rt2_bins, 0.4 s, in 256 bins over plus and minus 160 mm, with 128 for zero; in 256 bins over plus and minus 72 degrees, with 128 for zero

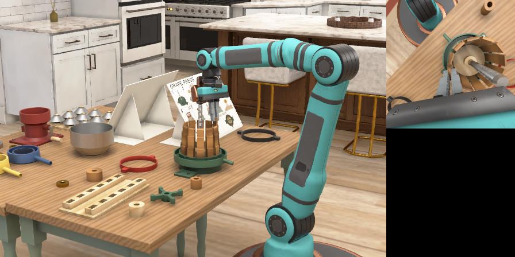R 398 -142 186, -14 11 -98, 63 77 0, 6. Camera -358 1987 798, 35 -89 -28, -93 -37 0

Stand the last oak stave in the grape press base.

0 127 128 120 128 127 128 255
